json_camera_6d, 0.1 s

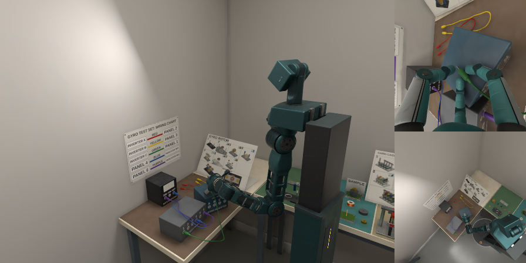R 73 317 1366, -20 44 88, 25 89 -39, 24, tips 0 -20 152, 18 10 152, -17 10 152. Base. Camera 867, -4 -95 -31
{"arm": {"position": [0.073, 0.317, 1.366], "rotation": [0.949, -0.141, 0.282, 0.248, 0.888, -0.388], "gripper": 0.024, "thumb": [0.000, -0.020, 0.152], "index": [0.018, 0.010, 0.152], "middle": [-0.017, 0.010, 0.152]}, "base": [0.000, 0.000, 0.000]}

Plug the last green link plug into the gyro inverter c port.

{"arm": {"position": [0.074, 0.321, 1.366], "rotation": [0.949, -0.141, 0.283, 0.247, 0.888, -0.388], "gripper": 0.000, "thumb": [0.000, -0.008, 0.147], "index": [0.003, 0.001, 0.144], "middle": [-0.002, 0.001, 0.144]}, "base": [0.000, 0.000, 0.000]}
